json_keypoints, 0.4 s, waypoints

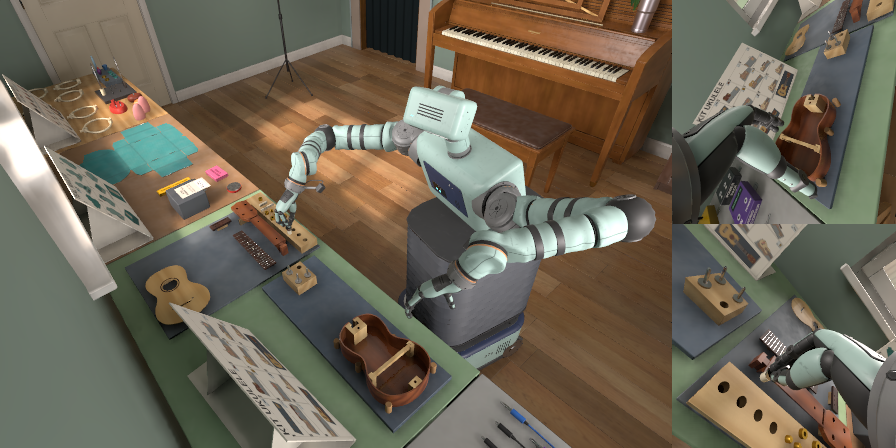R 620 -185 106, -1 0 -100, 97 24 -1, 0, tips 12 34 105, 20 42 105, 6 44 105. L 472 360 200, 0 1 -100, -94 34 0, 81, tips 13 10 103, 18 -89 104, 3 -90 105. Base. Camera 885 831 1003, -29 -69 -66, -90 44 -7
{"right": {"points": [620.2, -185.3, 226.5, 609.9, -187.8, 106.5, 629.3, -183.0, 106.4], "thumb": [12.4, 33.7, 104.6], "index": [20.0, 41.5, 105.1], "middle": [5.6, 44.4, 105.2]}, "left": {"points": [471.9, 359.4, 319.9, 424.6, 377.4, 200.0, 519.0, 342.7, 199.8], "thumb": [12.8, 10.3, 103.3], "index": [17.8, -89.0, 104.3], "middle": [3.4, -89.5, 105.3]}, "base": [0.0, 0.0, 0.000]}

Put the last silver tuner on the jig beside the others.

{"right": {"points": [638.6, -93.3, 226.3, 628.8, -95.6, 106.3, 648.2, -90.8, 106.3], "thumb": [12.5, 36.2, 103.8], "index": [19.5, 40.4, 104.7], "middle": [5.5, 42.7, 104.3]}, "left": {"points": [471.7, 359.6, 320.0, 424.6, 377.6, 200.1, 519.0, 342.9, 200.0]}, "base": [0.0, 0.1, 0.000]}
